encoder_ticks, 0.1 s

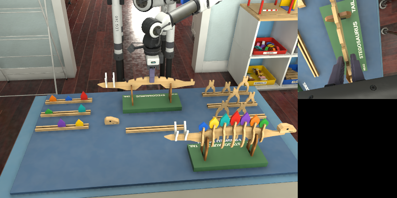R joints -62 105 98 128 83 74 26, 619 -4 153, 0 0 -100, -100 -1 0, 15. Torso joints 660. Base. Camera 1569 -99 739, -81 7 -59, 8 100 1
1342,3248,3168,3504,2988,2892,2344,15,660,0,0,2048

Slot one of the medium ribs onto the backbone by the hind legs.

1327,3266,3132,3503,2952,2909,2359,15,660,0,0,2048
